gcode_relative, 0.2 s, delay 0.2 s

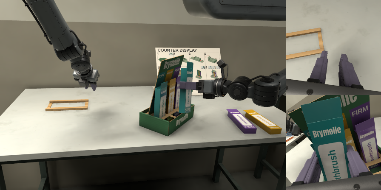R 203 55 201, 74 65 -17, 61 -76 -22, 51. L 392 438 147, 68 -13 -72, -33 -93 -14, 26. Base. Camera -641 396 481, 92 -18 -34, -18 -98 3

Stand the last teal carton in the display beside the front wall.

T1 G91 G1 X0.8 Y14.7 Z-6.3 A3.1 B-6.9 C0.7 S49.0
